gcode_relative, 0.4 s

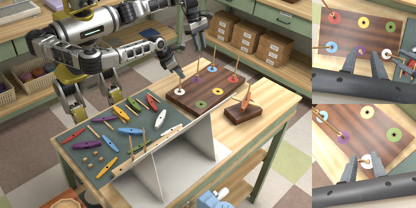R 419 265 142, 26 50 -83, 89 -46 0, 30. L 403 395 228, 41 2 -91, 5 -100 0, 30. Base. Camera 1229 -530 964, -58 46 -67, 62 78 0

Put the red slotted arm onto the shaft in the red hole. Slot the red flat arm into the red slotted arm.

T1 G91 G1 X-0.6 Y-3.3 Z37.2 A0.0 B0.0 C0.0 S27.0
T2 G91 G1 X7.1 Y-10.1 Z-4.6 A0.0 B-0.1 C-6.9 S30.0
